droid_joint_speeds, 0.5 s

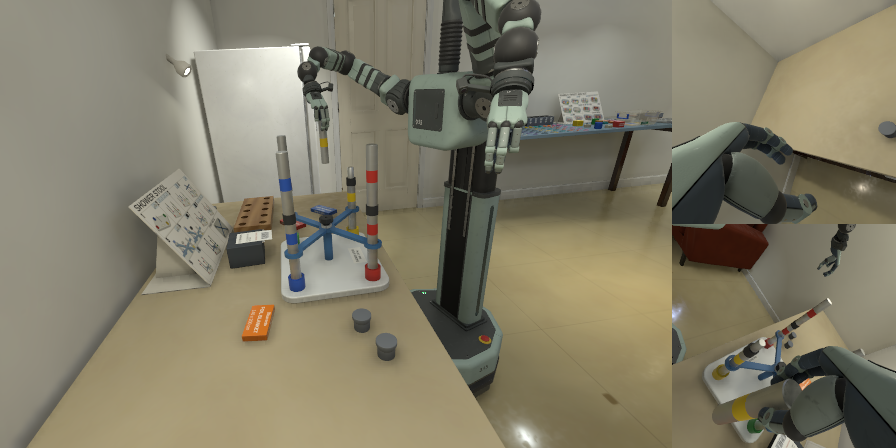R joints 147 57 49 112 49 -46 -104, 413 -207 387, -1 -1 -100, 11 99 -1, 22, tips 12 22 104, 20 56 105, 5 56 105, -8 37 47. L joints 156 -3 -58 120 -27 -8 6, 398 487 383, 0 0 -100, -76 -65 0, 45, tips 13 -10 104, 20 -69 105, 5 -68 105, -8 -33 55. Torso joints 750. Base. Camera 881 869 521, -39 -83 -40, -90 44 -5

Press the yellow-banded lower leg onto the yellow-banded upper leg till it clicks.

[-0.17, -0.57, 0.29, -0.18, -0.35, -0.35, 0.03, 0.92, 0.000, 0.000, 0.000, 0.000, 0.000, 0.000, 0.000, 0.000, 0.000, 0.000, 0.000, 0.000, 0.00, 0.00, 0.00, 0.00, 0.00, 0.00, 0.00, 0.44, 0.000, 0.000, 0.000, 0.000, 0.000, 0.000, 0.000, 0.000, 0.000, 0.000, 0.000, 0.000, 0.000, 0.000, 0.000, 0.000]
